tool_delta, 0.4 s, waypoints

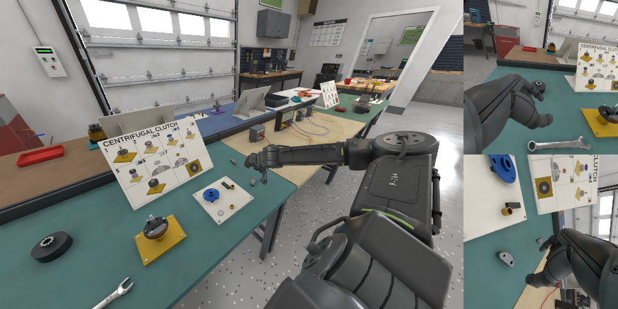R 105 441 557, 31 82 48, -84 0 54, 33, tips 13 8 105, 13 71 105, 5 37 63, -9 34 56, -18 33 50. L -425 340 43, 41 67 62, 83 1 -55, 18, tips 13 -18 105, 12 -61 106, 5 -37 62, -8 -33 55, -18 -33 50. Base. Camera 544, 0 54 84, 100 0 0

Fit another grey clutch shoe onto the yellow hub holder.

R525502541489482486501t500500500i500500500m500500500r500500500l500500500 L500500501t500500500i500500500m500500500r500500500l500500500 B500500500
